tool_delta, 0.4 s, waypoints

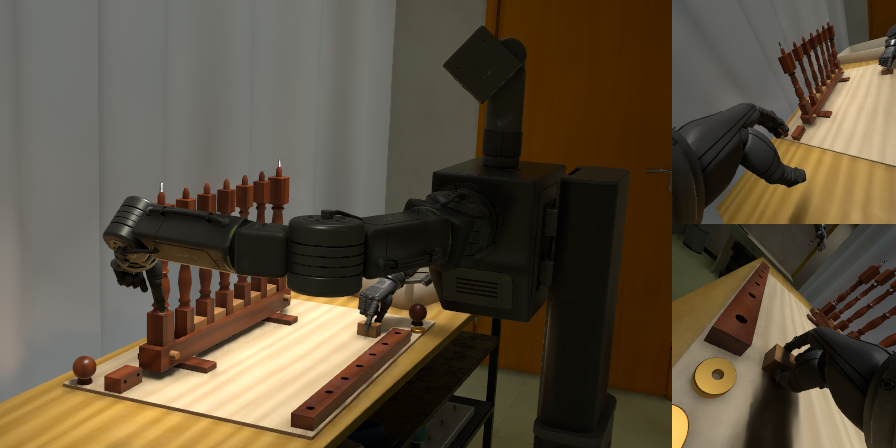R 118 632 2033, -16 97 -19, -62 -24 -75, 4, tips 12 39 102, 19 77 107, 5 34 54, -9 33 56, -18 33 50. L -267 382 1350, 17 92 35, 46 24 -85, 54, tips 13 -6 105, 20 -72 106, 5 -72 105, -8 -34 55, -18 -33 50. Base. Camera 658, 1 19 98, 100 -4 0

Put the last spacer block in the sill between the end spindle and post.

R500504486500500500496t506517492i499487500m500499500r500500500l501500500 L500500500500500500501t500500500i500500500m500500500r500500500l500500500 B500500500
